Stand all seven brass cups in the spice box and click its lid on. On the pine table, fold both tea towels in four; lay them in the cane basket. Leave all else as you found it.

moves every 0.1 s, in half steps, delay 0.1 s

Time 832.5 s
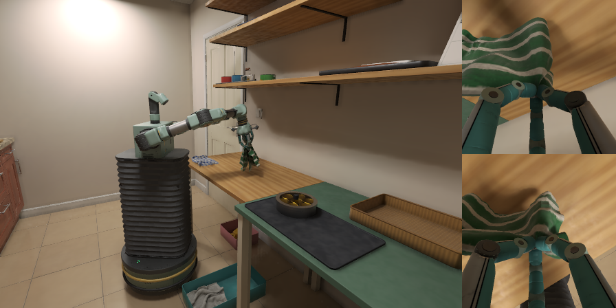C513 R527582646523597498443512419003t500486643i506499644m492499645e457530603 L531582685523597498460512591002t500503646i510493643m492491646e465541731

hold
L496496498500498500500
hold
L496496498
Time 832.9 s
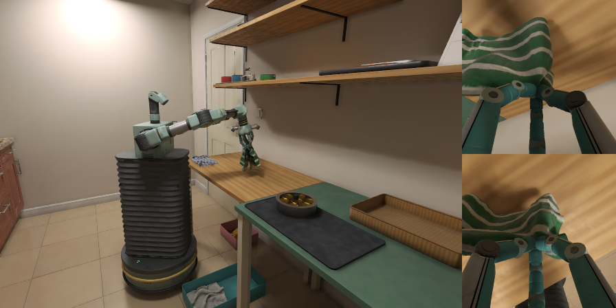C513 R528582645523597498445511417003t500486643i506499644m492499645e457530604 L531582684524597498458512590002t500503646i510493643m492491646e465542731

hold
hold
hold
hold
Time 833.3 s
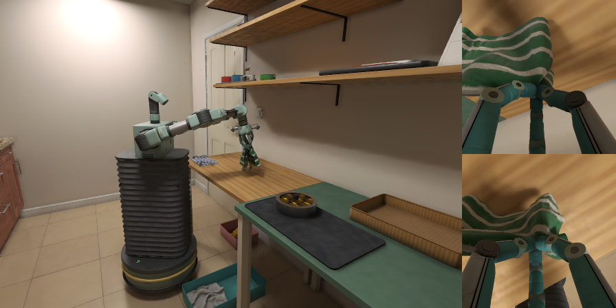C513 R528582645523597498445511417003t500486643i506499644m492499645e457530604 L531582684524597498458512590002t500503646i510493643m492491646e465542731

R494498496
hold
hold
hold
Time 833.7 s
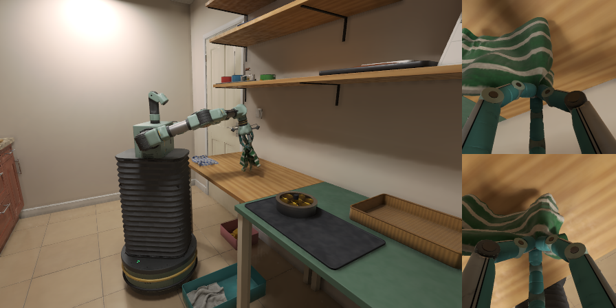C513 R528582645523597498445511417003t500486643i506499644m492499645e457530604 L531582684524597498458512590002t500503646i510493643m492491646e465542731

hold
hold
R494502496 L494504498
R492510499 L492510499
R486518499502500502500 L488520501500500502500
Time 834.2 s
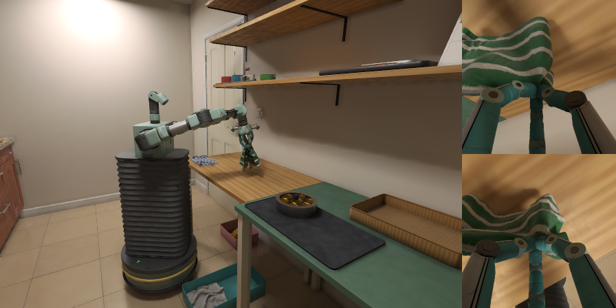C513 R527582645523597498445511417003t500486643i506499644m492499645e457530603 L530582684524597498458512590002t500503646i510493643m492491646e465542731

R482526499 L482526501500498504500
R476530498502500504500 L474532502e505528510
R470534498502498504500 L468534500502498506500e503530510
R460534499500498506500 L462532501502500506500
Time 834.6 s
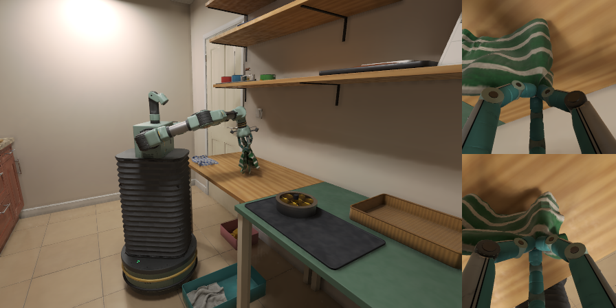C513 R525587645522598499445511417003t500486643i506499644m492499645e458532599 L528587684522598498457511590002t500503646i510493643m492491646e465546734

R456530499500500506500 L456530501500500506500
R450526502500500506500 L452526502500500506500
R450526502500500506500 L450526504500500506500
R450528502501500508500 L450528502501500508500
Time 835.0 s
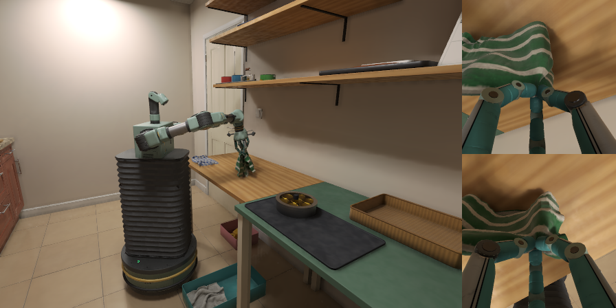C513 R517593646519598499445510417003t500486643i506499644m492499645e458533594 L520593685519598499457509590002t500503646i510493643m492491646e464550739

R452530500 L452530502
R454530501500500506500m528489480 L454530501500500506500
R454532501500500506500 L456532503500500506500
R454532501500500506500 L456532501500500506500
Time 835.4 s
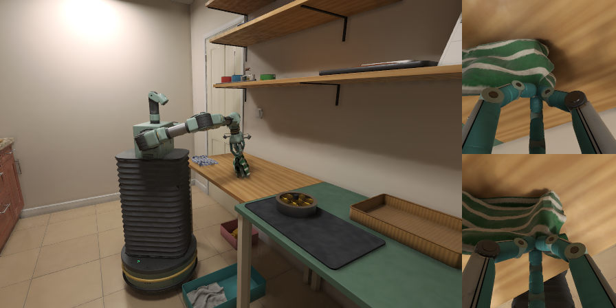C513 R510598647515599499444508417003t500486643i506499644m492499645e459535590 L512598685515599499457507590002t500503646i510493643m492491646e463554743

R456534499500500506500m528489479 L456532501500500506500
R456534501500500506500e507530483 L456534501500500506500
R458534501500500506500e509534487 L458534501500500506500
R458536501500500506500e507530487 L458536501500500506500
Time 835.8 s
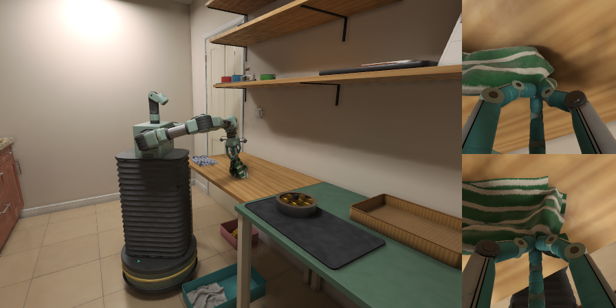C513 R502605647512599499444506417003t500486643i506499645m492499645e459538587 L505605686512599499457506590002t500503646i510493643m492491646e462558746

R460536501500500506500 L460536501500500506500
R460538501500498506500 L460536501500500506500
R460536501502500506500 L460536501500500506500
R460538499502500506500 L460536503500500506500
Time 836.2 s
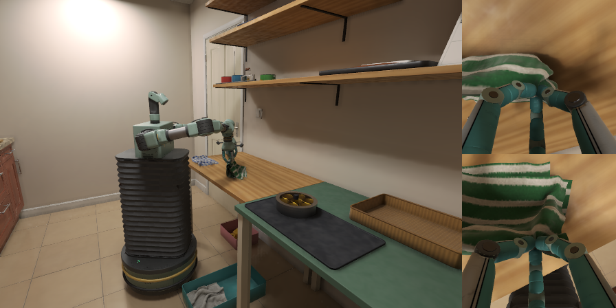C513 R495611648508600499444504417003t500486643i506499645m492499645e460542585 L498612686508600499457504590002t500503646i510493643m492491646e461562749

R460538499500500506500 L462538503500500506500
R462538501500500506500 L462538501500500506500
R462540501500500506500 L464540501500500506500
R466538501500500506500 L466536501500500506500
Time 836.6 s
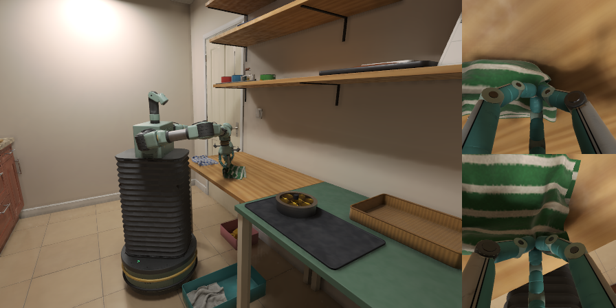C513 R489618648505600500444503417003t500486643i506499645m492499645e461547583 L492619687505600499457503590002t500503646i510493643m492491646e460567751

R470534500 L470532502
R476528500500500504500 L476528500502500504500
R480522500500500504500 L480524500502500504500
R484516499 L484518499
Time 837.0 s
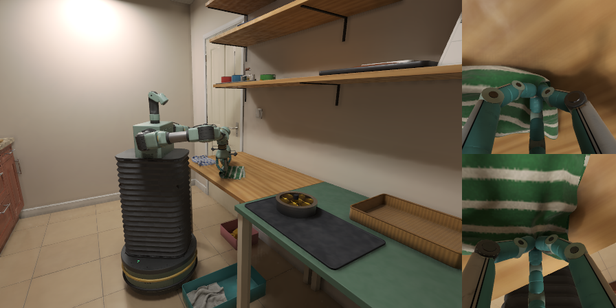C513 R484625648502600500444501417003t500486643i506499645m492499645e461551583 L487625687502600500456501590002t500503646i510493643m492491646e459571752

R488512499 L488512499500500502500
hold
hold
hold
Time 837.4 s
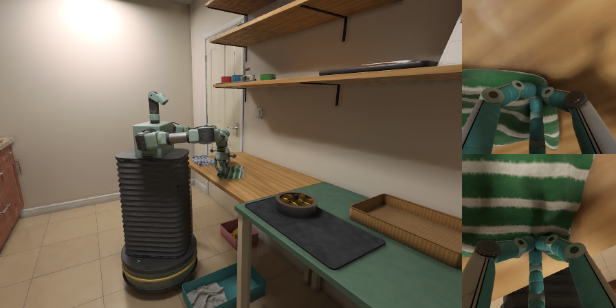C513 R483627648501600500444501417003t500486643i506499645m492499645e462552583 L485627687501600500456500590002t500503646i510493643m492491646e458572752

hold
hold
hold
R500498498
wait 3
Rt500513493i477492483m525492483 Lt500483488i484511488m524518480
Rt500501498i494501494m508501494 Lt500501496i497503497m508509492
Rt500487502i515513501m487513501 Lt500516500i513494503m487497499
Rt500481503i522517502m480517502 Lt500527501i519489504m480492500
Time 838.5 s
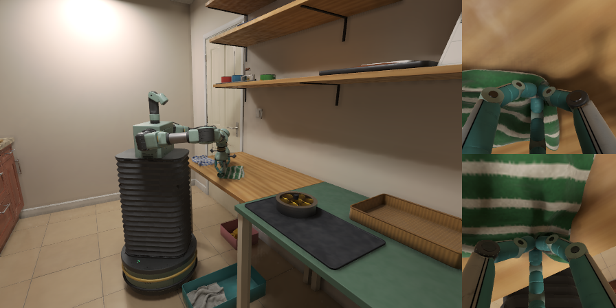C513 R483627648501600500444501417006t500484643i508501643m491502644e462552583 L485627687501600500456500590005t500508644i511494642m491493644e458572752

Rt500480504i525518503m477518502 Lt500528502i521487505m476488502
Rt500490502i514510502m486509502 Lt500517501i511493502m486492502
Rt500498500i505503500m495503500 Lt500505501m495497501
Rt500501500
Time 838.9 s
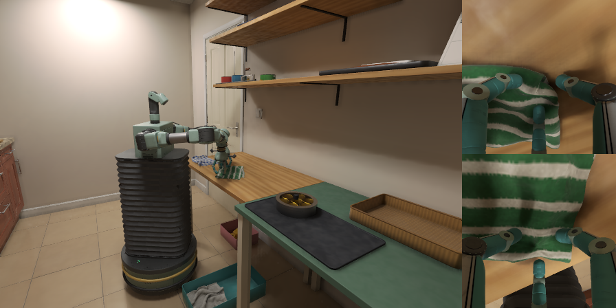C513 R483627648501600500444501417052t500466647i529517646m471517646e462552583 L485627687501600500456500590051t500534647i529483647m471483647e458572752

Lt500499500i499500500
hold
hold
L496498498
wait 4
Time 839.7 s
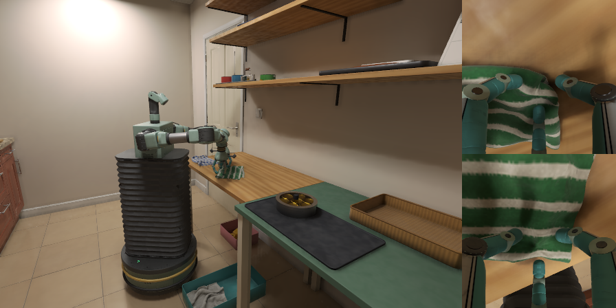C513 R483627648501600500444501417051t500467647i529517646m471517646e462552583 L485627687501600500456500590050t500533647i529483647m471483647e458572752

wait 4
R498488498 L498488498
R498476498 L498476498
R498460498 L500460498
R496450498 L500448498
R496442498 L498442498
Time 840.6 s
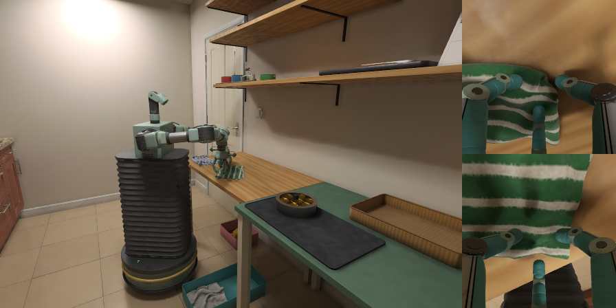C513 R483623648501600500444501417051t500467647i529517646m471517646e461548583 L485623687501600500456500590050t500533647i528483647m471483647e459569752

R498440498 L498440498
R498440498 L498440498
R498440498 L498440498
R498444498 L498442498
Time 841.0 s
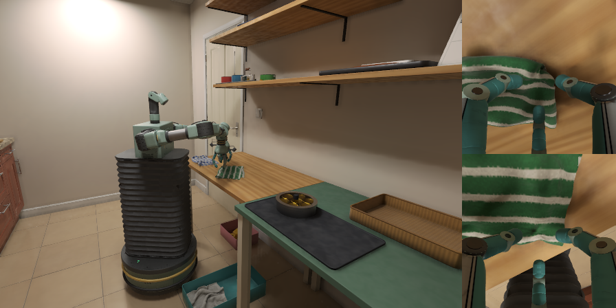C513 R483613648501600500444501417051t500467647i529517646m471517646e460542582 L485613687501600500456500590050t500533647i528483647m471483647e459563752

R498448498 L498446498
R498458498 L498456498
R498466498 L498466498
L498480498
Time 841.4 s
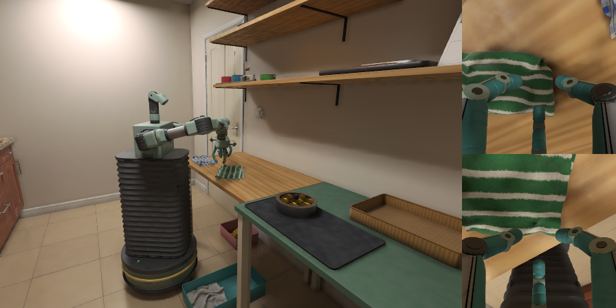C513 R483605648501600500444501417051t500467647i529517646m471517646e458537582 L485605687501600500457500590050t500533647i528483647m471483647e459558751

hold
hold
hold
hold
hold
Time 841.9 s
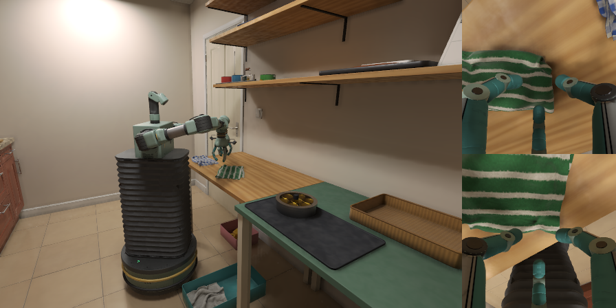C513 R483603648501600500444501417051t500467647i529517646m471517646e458536583 L485603687501600500456500590050t500533647i528483647m471483647e459557751

hold
R498496498
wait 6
R498498498500502500500 L498498498500504500500
R498500498500504500500 L498498498500510500500
R498500498500508500500 L498498498500516500500
R498500498500512500500 L498498498500522500500
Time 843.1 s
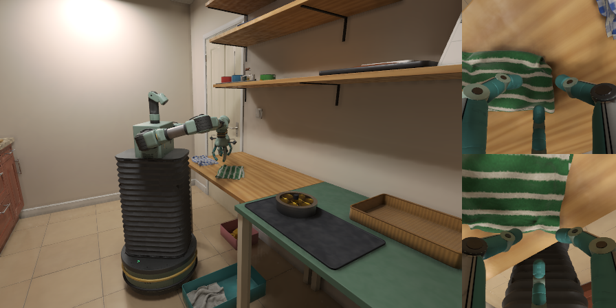C513 R483603648501600500443500418051t500467647i529517646m471517646e458536583 L486603687501600500460500591050t500533647i528483647m471483647e459557751

R496502498502516500500 L498500498500528500500
R496502496502518500500 L498502498500534500500
R496504496500518500500 L498504498500538500500
R498504496500520500500 L498504498500540500500
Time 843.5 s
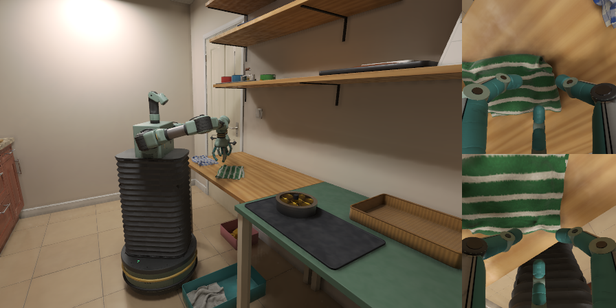C513 R483604648501600501435501424051t500467647i529517646m471517646e458537582 L486604687500600500476500597050t500533647i528483647m471483647e459556751

R498504496500520500500 L498504498500540500500
R498504496500520500500 L498504496500540500500
R496504496500520500500 L498506496502540500500
R496506498500520502500 L498506496502540500500
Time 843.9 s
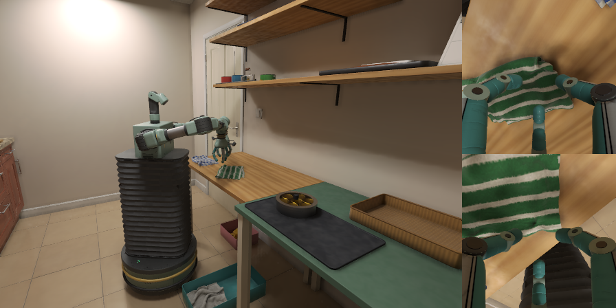C513 R483605648501600500427501432051t500467647i529517646m471517646e459538582 L486605687500600499500501600050t500533647i528483647m471483647e459555751

R496508496500520502500 L498506496500540500500
R496508496500520500500 L498506496500540500500
R496508496500520500500 L496506498500538500500
R496506498500520500500 L498506498500540500500
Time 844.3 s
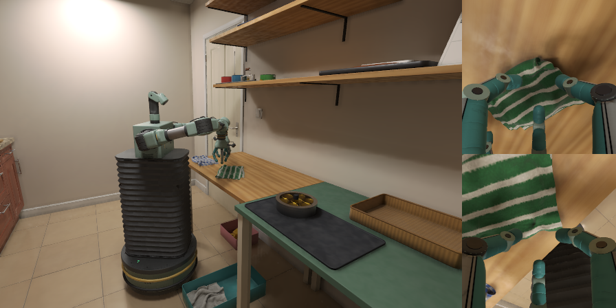C513 R482607648500600500419500442051t500467647i529517646m471517646e459540581 L486607687500600500524500597050t500533647i528483647m471483647e459555751

R496506496500520500500 L498508496500540500500
R496508496500520500500 L498508496500540500500
R496508496500520500500 L496508496500538500500
R496510496500520500500 L496508496500538500500
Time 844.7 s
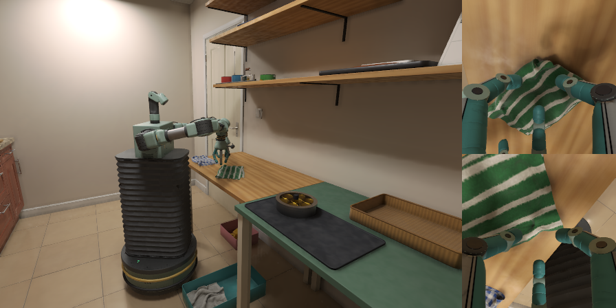C513 R482609647500600500412500452051t500467647i529517646m471517646e459541581 L486609686500600500547500589050t500533647i528483647m471483647e459555751

R496508496500520500500 L496508496500540500500
R494510496500520500500 L498508496500540500500
R494510498500520500500 L498508496500540500500
R496510498500520500500 L498510496500538500500
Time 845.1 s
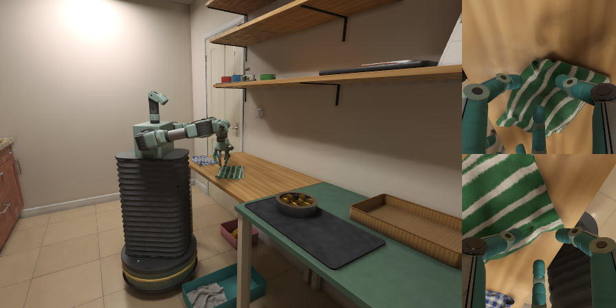C513 R481611647500600500407500463051t500467647i529517646m471517646e460543581 L485611686499600500566501575050t500533647i528483647m471483647e459554751

R496510496500520500500 L498510496500538500500
R496510496502520500500 L496510496500540500500
R494510496502518500500 L496508496500540500500
R494508496500518500500 L496508496500540498500
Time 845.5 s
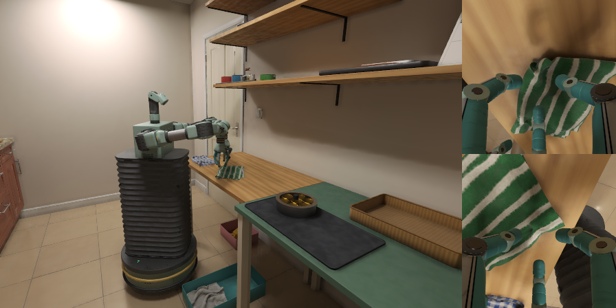C513 R481613647499600500403500475051t500467647i529517646m471517646e460545580 L485613686499600500582501557050t500533647i528483647m471483647e459554751

R494508496500520500500 L496508496500540498500
R494508496500520500500 L496510496500540500500
R494510496500520500500 L498510496500540500500
R492510497500518500500 L496510494500538500500
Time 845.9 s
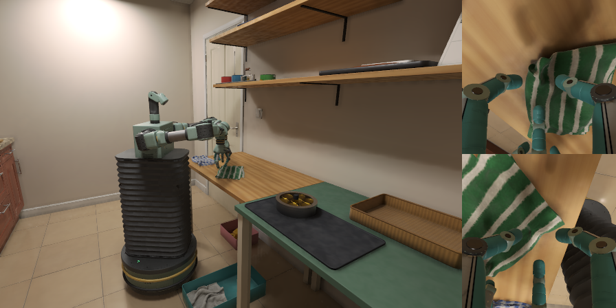C513 R480615647499600501401500486051t500467647i529517646m471517646e460547579 L485615685499600500593501536050t500533647i528483647m471483647e459554751

R492512497500518500500 L496510494500538500500
R492514497500520500500 L496512494500540500500
R494516496500520500500 L496516494500540500500
R496518496500518500500 L496520496500538500500
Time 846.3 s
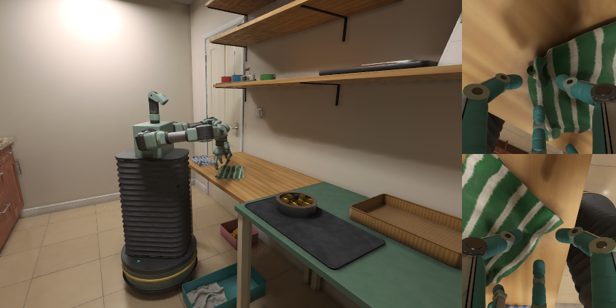C513 R479617646499600500400499497051t500467647i529517646m471517646e461549579 L485617685499600500599501513050t500533647i528483647m471483647e460555750

R496524498500516500500 L496524496500532500500
R496528498500512500500 L498526498500524500500
R496534498 L498532498
R498538498 L498538498
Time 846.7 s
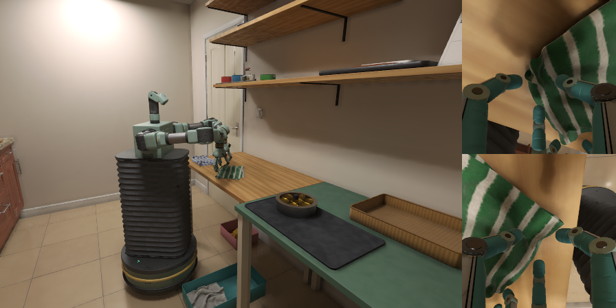C513 R479622646499600500400499507051t500467647i529517646m471517646e461553579 L484622684499600500600501494050t500533647i528483647m471483647e460557750

R498536498 L496538498
R498528498 L498530498500500498500
R498516500
L498504500
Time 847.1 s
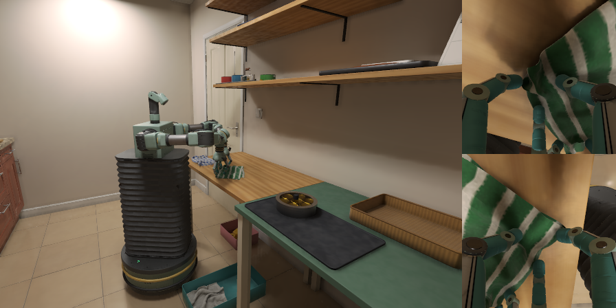C513 R479628646499600500400499507051t500467647i529517646m471517646e461557579 L484628684499600500600501493050t500533647i528483647m471483647e460560750

hold
R498498498
L498498498
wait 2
R498498498 L498498498
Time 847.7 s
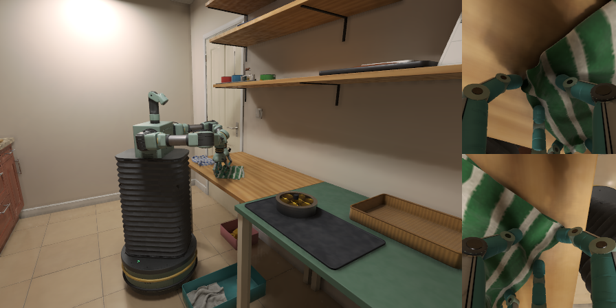C513 R479629646499600500400499507051t500467647i529517646m471517646e461557579 L484629684500600500600500493050t500533647i528483647m471483647e460561750

R498502498 L498502498
R498504498
R498506498 L498504498
R498506498 L498504500
R498506498 L498504500
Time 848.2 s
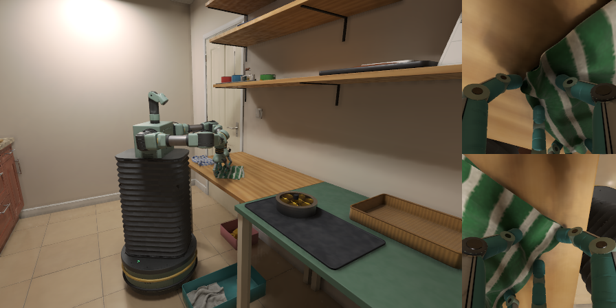C513 R479630646499600500400499507051t500467647i529517646m471517646e462558579 L484630684500600500600500493050t500533647i528483647m471483647e460561750

R498506498 L498504500
R496506498
R496506498500500500500 L498502498
R496504498 L498502498
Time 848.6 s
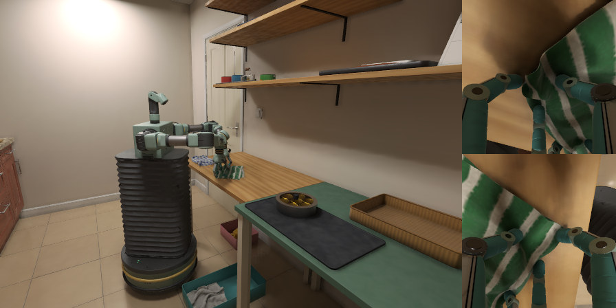C513 R479630646500600501400500507050t500467646i529517646m471517646e462558579 L484630684500600500600500493050t500533646i528483647m471484647e460562750

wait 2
Li499501500m501500500
Rt500504500i496498500m504498500 Lt500496501i496503500m505503500
R498504498 L496502500
Rt500504500 L496504500t500496500i496503500m505503500
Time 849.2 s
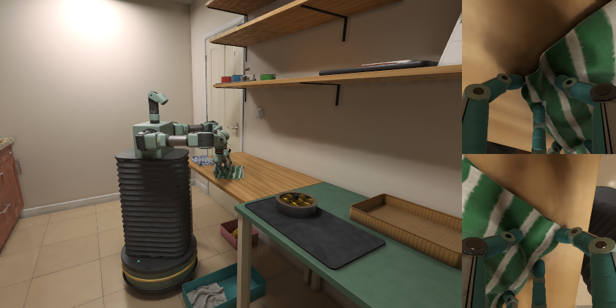C513 R479630646500600500400500507048t500468646i527516646m472516646e462558579 L485630684500600500600500493045t500531647i527485647m474485647e460562750

Rt500504500i497498500m504498500 Lt500494500i496502500m505503500
R494506498t500504500i497498500m504498500 Li496502500m505503500
Rt500504500i497498500 Lt500495500i496502500m505503500
Rt500504500i497498500m504498500 Lt500501500i496503500m505503500
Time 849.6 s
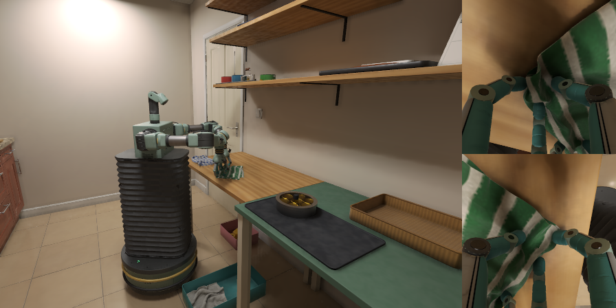C513 R479630646501600501400501507038t500472646i523514646m477514646e462558579 L485630684501600499600499493033t500526647i522487647m480489647e460562750

R496504498t500504500i497498500m504498500 Lt500501500i496503500m505503500
Rt500499500i497498500m504497500 Li496503500m505503500
Ri496498500m504497500 Li495502500m506503499
Rm504497500 Li495502500m506503499
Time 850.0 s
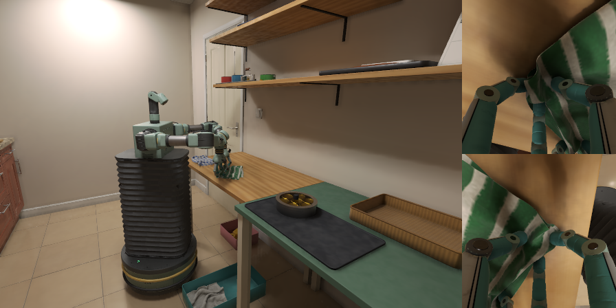C513 R479630646500600501400500507033t500473646i520512646m480512647e462558579 L485630684501600499600499493027t500527646i517490647m485491647e460562750

R496506498i496498501m505497500 Li495503499m506503499
Rt500498501m505497500 Li495503499
Ri496498500m506497499 Li495503499m505502499
R498504498i495497500m506497499 Li495503499m506502499
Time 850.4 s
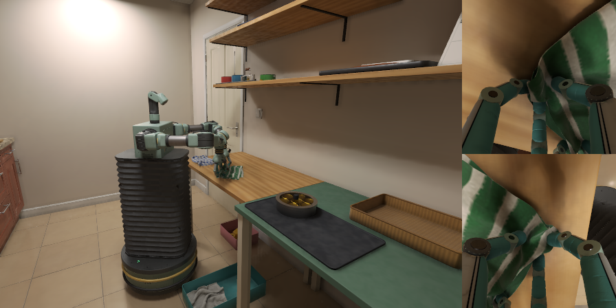C513 R479630646500600501400500507029t500472646i517510647m483509648e462558579 L484630684501600499600499493022t500527647i514492647m487494647e460562750

Ri495497500m507497499 L496506500i495503499m506502499
Ri495497500 Li494503499m506502499
R498506498i495497500m506497500 Li494503499m507502499
Ri495497499m506497499 L498504500t500499499i497502498m504501498
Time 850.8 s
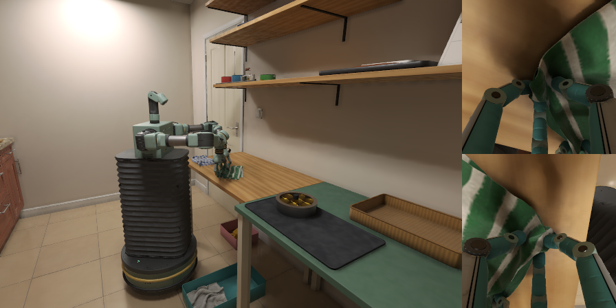C513 R479630646500600501400500507023t500472646i513508647m487508648e462558579 L484630684501600499600499493019t500527647i512493648m489496648e460562750

R498506498i494497499m504498499 Lt500489496i486509491m516507491
Ri494496499m502499498 Lt500479491i476514482m526512481
Lt500476489i472517478m530514476
R498504496i495497499 L496502500t500482492i474514480
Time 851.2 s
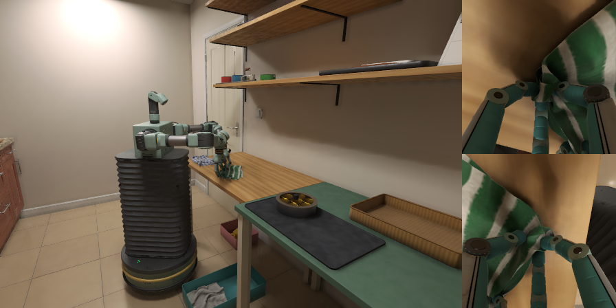C513 R479630646500600501400500507018t500472646i507505647m488506647e462558579 L485631684500600500600500493007t500518643i509497645m493500645e460562750

Ri495497499 L496502500m528511479
R498504498i495497500m501500500
Ri495497500 L496504498t500484492
Rt500501500i497498498m503499499
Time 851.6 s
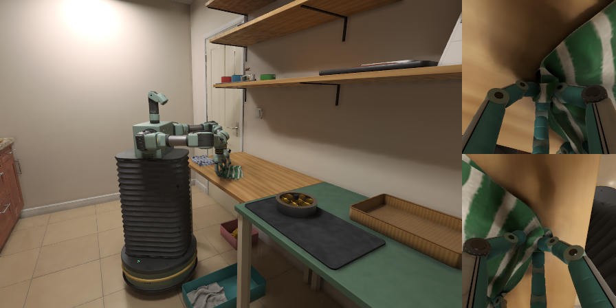C513 R479630646500600501400500507016t500472646i504503648m487506647e462558579 L484631684500600500600500493007t500518643i509497645m493501645e460562750

R498506498t500511497i486492490m515492492
Rt500520492i477486480m526487483
Rt500523489i472484474m530485477
Rt500518491i471487476m530487478
hold
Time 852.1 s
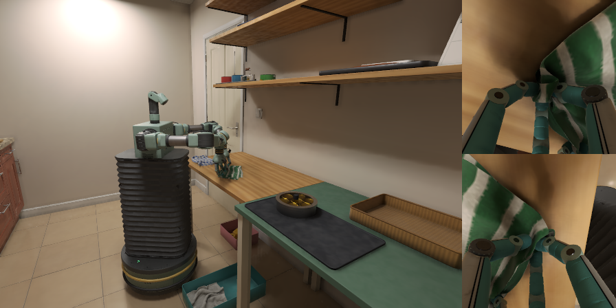C513 R479631646500600501400500507007t500482643i503498645m488501645e462558579 L484631684500600499600500493007t500518643i509497645m493501645e460562750

R498504496t500515493
hold
R498506498
hold
hold
hold
hold
hold
R498506496
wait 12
R498500498 L496498500
R498492498 L496488498502500502500
R498478500 L496476498
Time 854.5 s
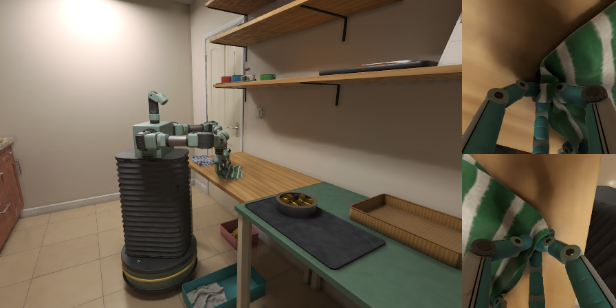C513 R479631646500600501400500507007t500482643i503498645m488501646e462558579 L484631684500600500600500493007t500518643i508497645m493501645e460562750

R498466500 L498464496
R498456500498500498500 L498456496i474513480
R498452500 L500452496
R502450502 L502450496
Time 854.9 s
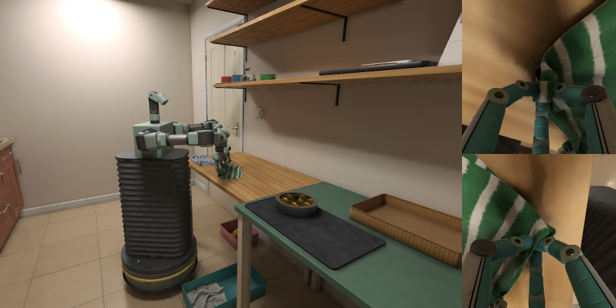C513 R479625646500600500400500507007t500482643i503498645m488501645e461554579 L484624684500600500600500493006t500517643i509497645m493501645e460558749

R508450501 L508452495
R514452499 L512452495
R518454499 L514454495
R520458497 L516458497
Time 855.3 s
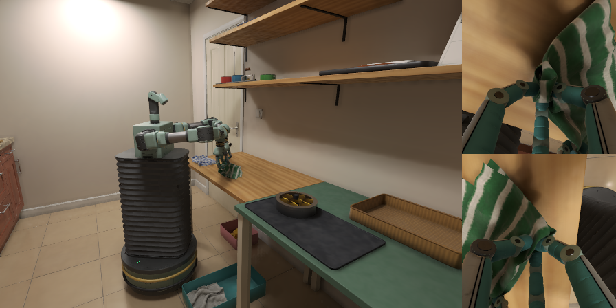C513 R482616647500600500400500507006t500482643i503498645m489501645e461548580 L486616683500600500600501493006t500517643i509497645m493501645e460553748

R520464497 L514462497
R516472497 L512470499
R512478499 L508478497
L504486500
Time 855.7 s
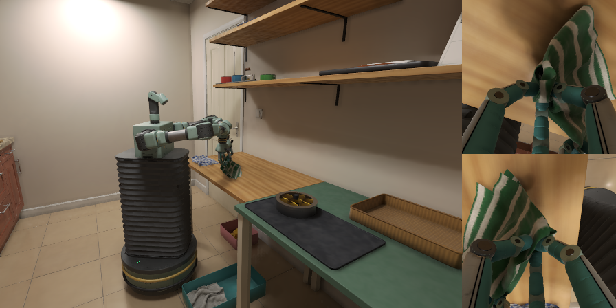C513 R485611646500600500400500507006t500482643i503498645m489501645e460545581 L489611683499600500600501493006t500517643i509497645m493501645e461549747

R502492498 L502492498
hold
L498498498
hold
hold
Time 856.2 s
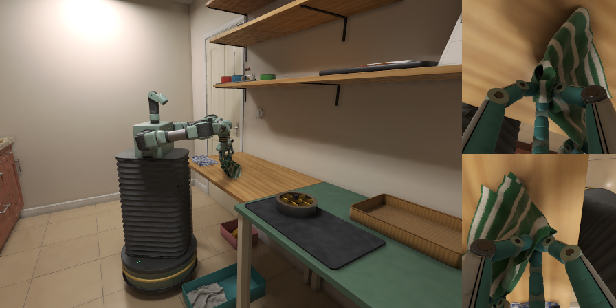C513 R485611646500600499400500507006t500482643i503498645m489501645e460545581 L489611683499600500600501493006t500517643i509497645m493501645e461549747

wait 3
L498498500
hold
hold
R502490500 L500490500
R506480502500500498500 L506482502500502498500
R514468503500500496500 L512468501500502494500
R520458502499500492500 L516458503499500492500
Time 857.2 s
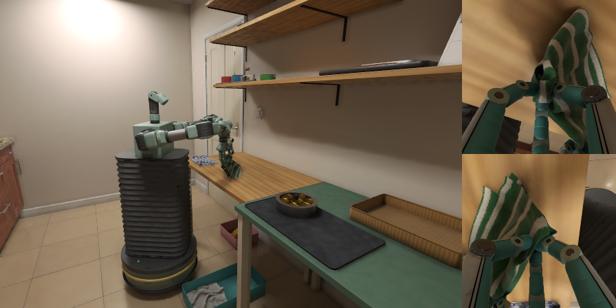C513 R486609647500600499400501507006t500482643i503498645m489501645e460543582 L490609684500600500600500493006t500517643i509497645m493501645e460548747

R526448502501502490500 L522446502499500490500
R530438500501502488500 L526438500499500490500
R530434496499502488500 L528434496499502488500
R529432492499500488500 L525434490499502488500
